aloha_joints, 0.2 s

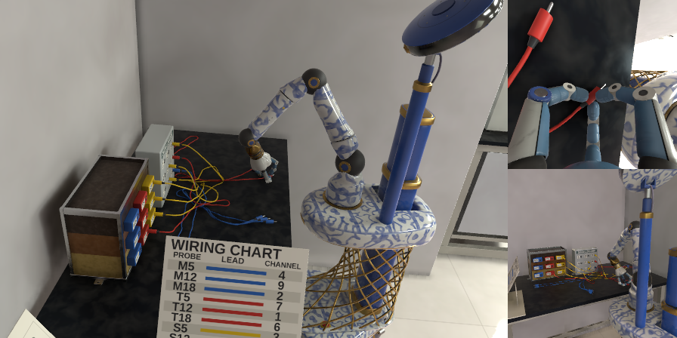R joints 42 29 29 118 143 -67 46, 330 -178 8, -45 -25 -86, -77 59 24, 13, tips 0 -15 131, 12 7 131, -11 8 131. Torso joints 467. Base. Camera 710 1411 990, -17 -85 -50, -99 15 7
[0.724, 0.507, 0.513, 2.060, 2.501, -1.175, 0.794, 0.09, 0.000, -0.015, 0.131, 0.012, 0.007, 0.131, -0.011, 0.008, 0.131, 0.467, 0.000, 0.000, 0.000]

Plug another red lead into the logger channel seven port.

[0.730, 0.441, 0.540, 2.052, 2.530, -1.224, 0.728, 0.06, 0.000, -0.014, 0.131, 0.010, 0.006, 0.130, -0.010, 0.006, 0.130, 0.467, 0.000, 0.000, 0.000]
